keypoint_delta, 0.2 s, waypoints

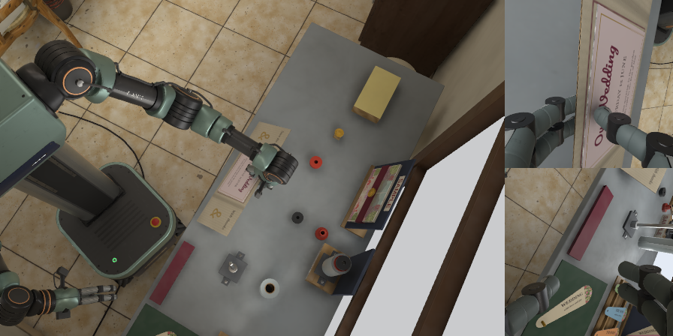R -398 1251 3, 66 75 10, 73 -66 14, 56, tips 0 -37 146, 12 36 147, -12 36 147. L 28 1350 366, -25 96 14, -84 -29 47, 9, tips 0 14 145, 12 -12 147, -12 -13 147. Base. Camera 2189, 1 96 28, 100 -1 0

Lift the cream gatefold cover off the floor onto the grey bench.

R499500500498503499504497500t500500500i500500500m500500500 L503513496475491521539511486t500521500i500479500m500480500 B500500499
